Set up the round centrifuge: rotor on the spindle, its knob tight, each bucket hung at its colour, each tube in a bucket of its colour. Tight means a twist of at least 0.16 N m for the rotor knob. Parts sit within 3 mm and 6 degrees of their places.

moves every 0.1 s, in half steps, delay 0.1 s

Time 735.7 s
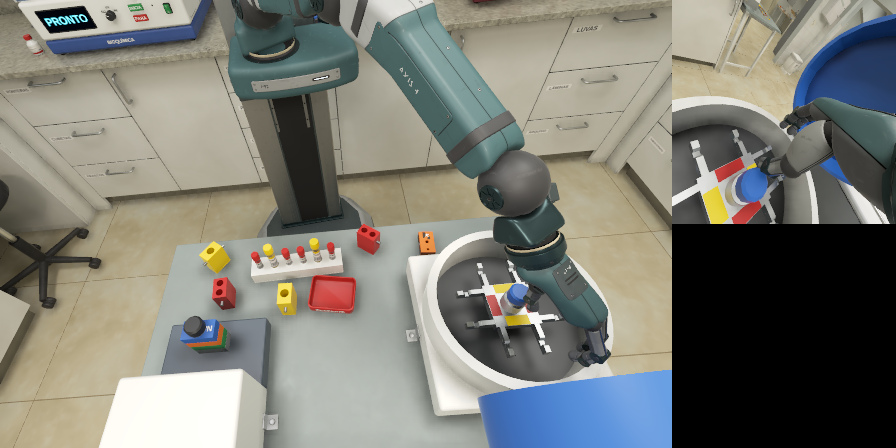C553 R566626291505600492555491417060t521516624i524590626m506590625e498545386

R494504523t495486499
Rt499490499
R502500500t501494500
Rt504497501
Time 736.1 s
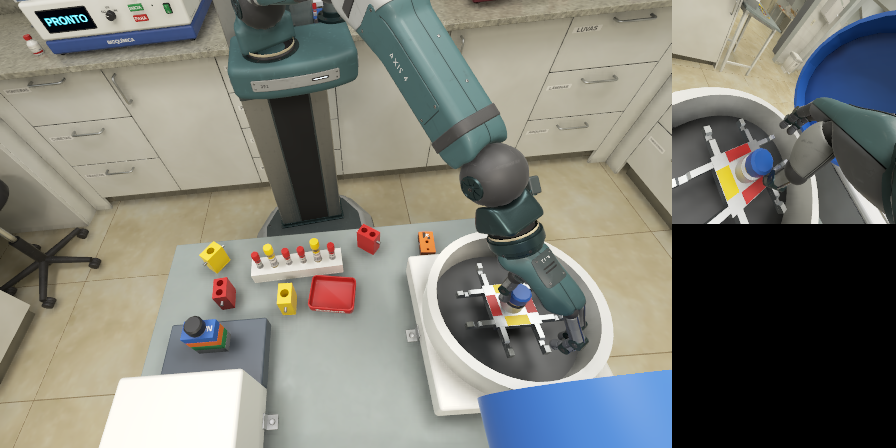C553 R563627295505600493555491417074t509501623i524590626m506590625e497540387

R503500509500498500500t505502501
R510500524500496500500t505504501
R521500528500494500500t505505501
R535498519500494500500t506505501
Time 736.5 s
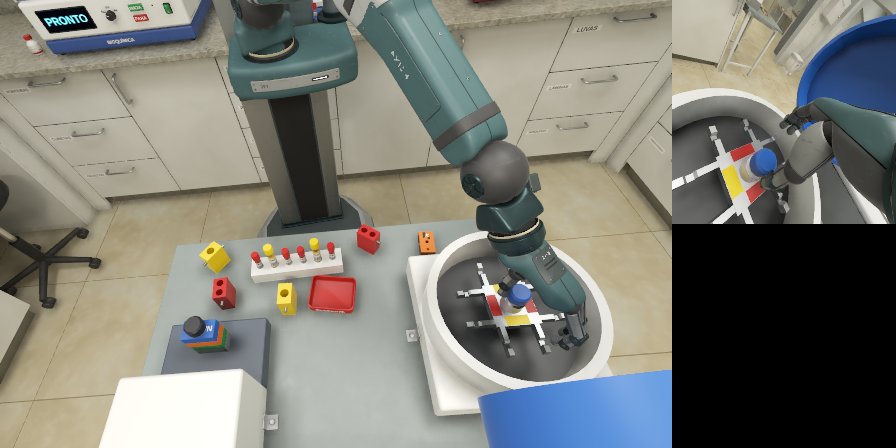C553 R565627299505600493557491418076t511500624i524590626m506590625e498538389

R541500499500496500500t507506501
R534500478t505508501
R519500465t502509501
R497500459500504500500
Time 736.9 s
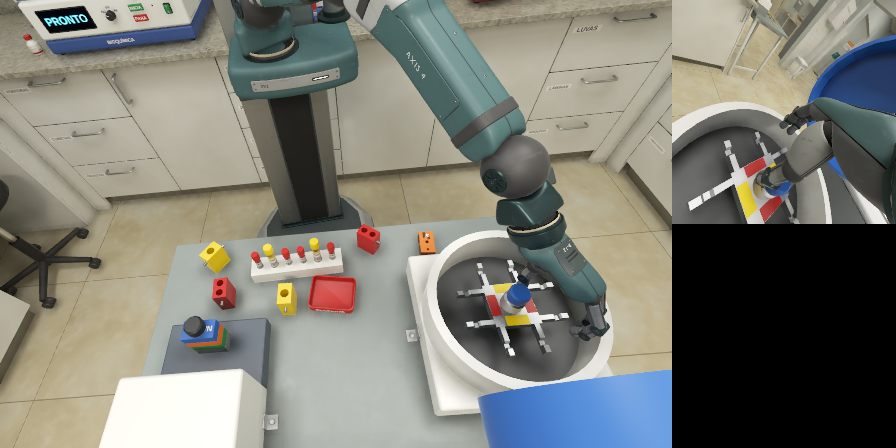C553 R572627297505600493559491420072t520503625i524590626m506590625e501546388

R478500465500506500500t496504500
R461502481500506500500t493501500
R457502500t492496499
R463502524500502500500t491491499
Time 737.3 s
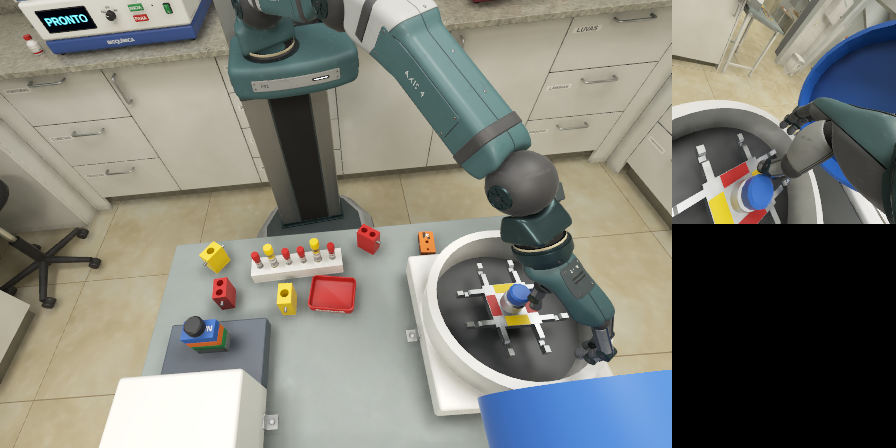C553 R567626291505600493555491417060t520516625i524590626m506590625e498546386

R481504539500498500500t494487499
R502504545500496500500t499484499
R522502538500494500500t504486499
R539500523500494500500t508492500
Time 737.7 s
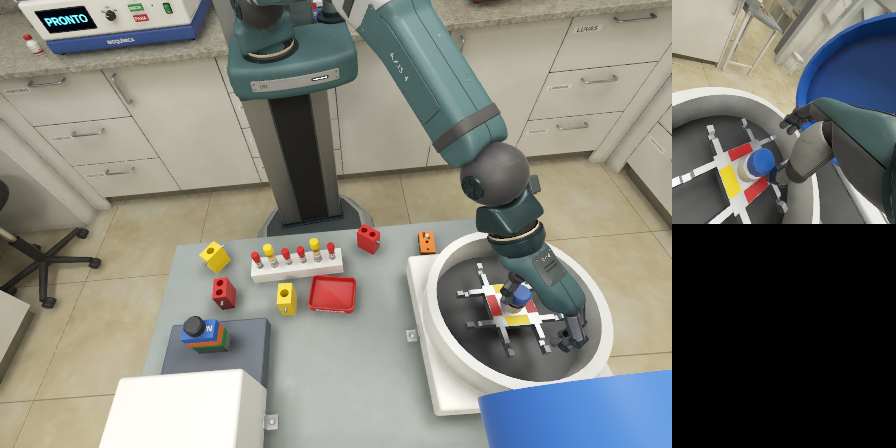C553 R564627298505600493557491418073t506502623i524590626m506590625e498538389

R542500501500496500500t509498501
R534500480t506502501
R515500464t504504501
R495500459500504500500t501505501
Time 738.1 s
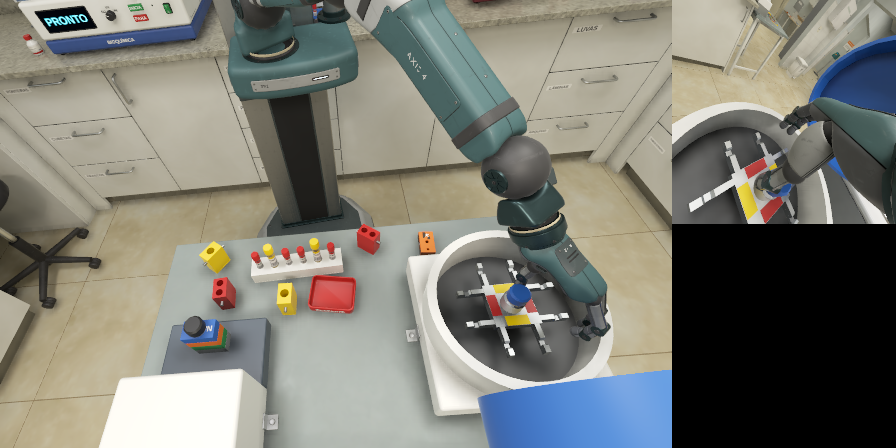C553 R572627297505600493559491420079t518496624i524590626m506590625e501546388

R476500465500506500500t497506501
R461500479498506500500t493506500
R454502498498504500500t490501500
R459504523t488493499
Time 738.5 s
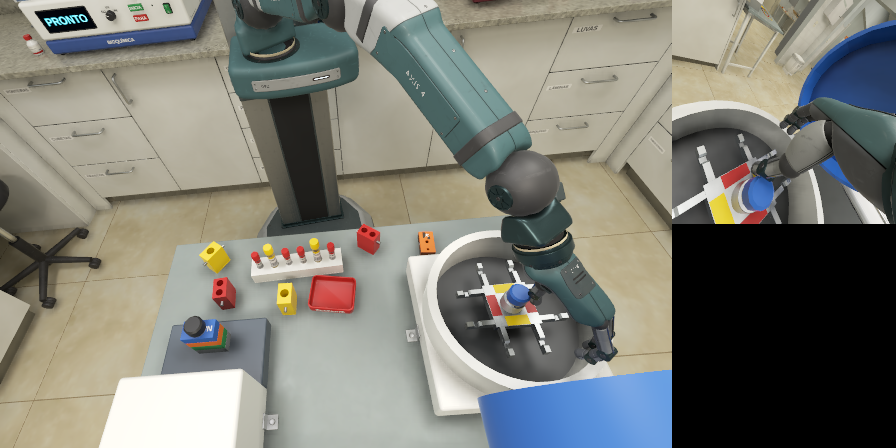C553 R567626291506600493555491417062t526513625i524590626m506590625e498546386

R480506543t487487499
R507504552500494502500t493485499
R516500548t502503500i500489500m500488500
R509498538500496500500t507501501
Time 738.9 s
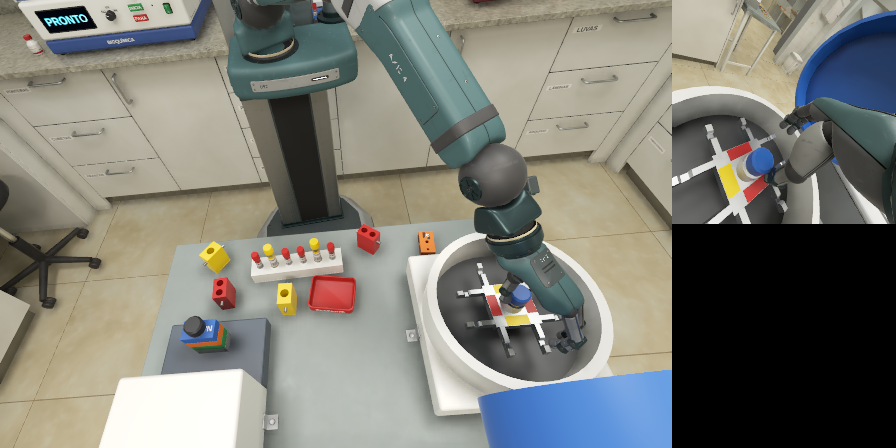C553 R564627298505600492557491418073t508502623i524590626m506590625e497537389

R502498525499494504500t506501501i500489500m500488500
R499500514494486509500t504502501i500502500m500501500
R494504509489478516500t502513500i499498500m500498500
R492504509486468522500t501504500i500496500m500497500
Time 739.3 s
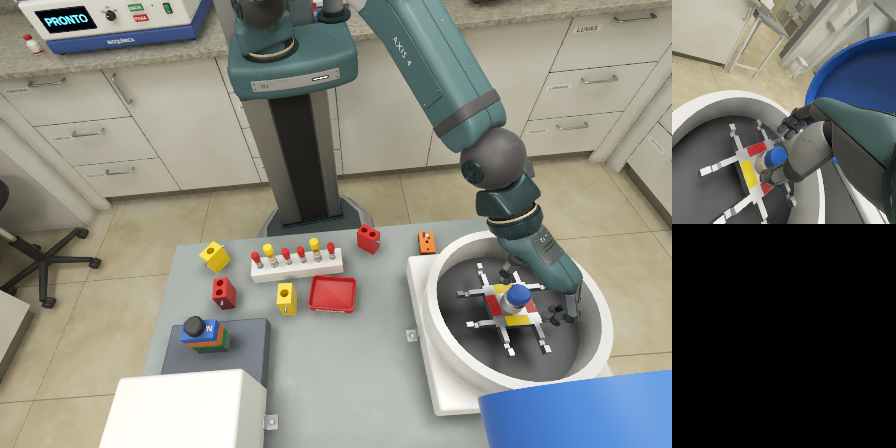C553 R565627303501599489564491423059t515506625i524581626m506579625e497534391

R492504511483464525500t500510499i500495499
R492504511483464525500t500504500i500496500
R494502509486468522500
R495502507489476518500i500499500m500499500
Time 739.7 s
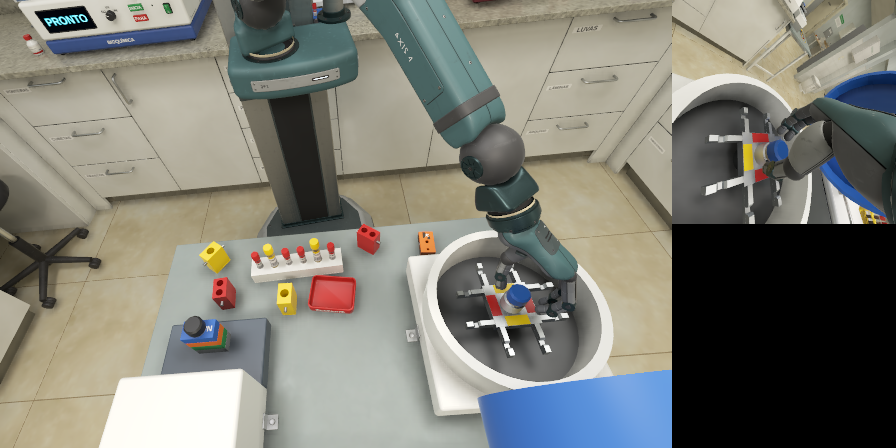C553 R562628305487596476582496443045t515516624i524575625m506575625e498533392

R497502506492484511500t500508499i500495499m500495499
Rt500505500i500495500m500496500
Rt500505500m500496500
R498500500t500504500i500496500m500496500
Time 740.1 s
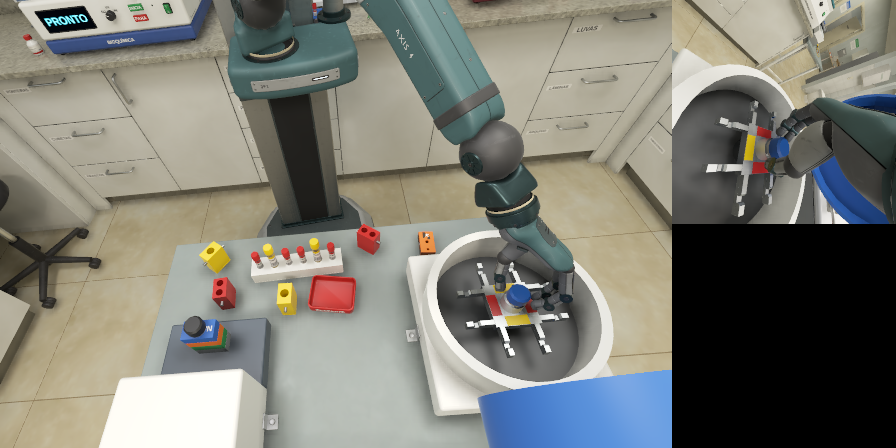C553 R562628305484594470588500452035t516521624i524571625m506571625e498532393

Rt500504500i500495500m500496500
Rt500504500i500495500m500496501
Rt499504500i500495500m500501500
Rt499501500i500501500
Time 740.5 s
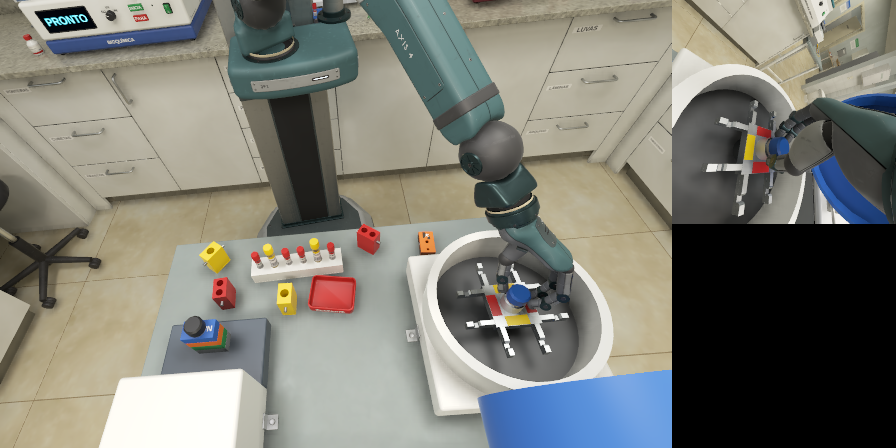C553 R562628305484594470588500452027t516525625i524566626m506568626e498532393

Rt500508498i499496499m500495498
Rt501515496i499492498m500491498
Rt501513496m500492498
Rt501515496i499491498m500492498
Ri499492498
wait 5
R498498500
hold
hold
R496498499509510496500
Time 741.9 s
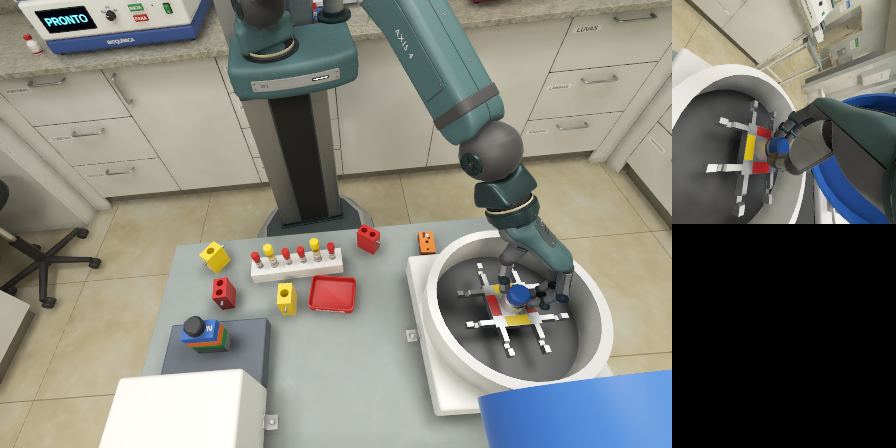C553 R562628305484594470588499452024t516527624i524565625m506567625e498532393

R496498497516522491500
R497498495521530485500t502516495i498492497m500492497
R495496495521536484500t503518494i498491497m500491496
R493496495522536482500t504520494i498490497m500490496
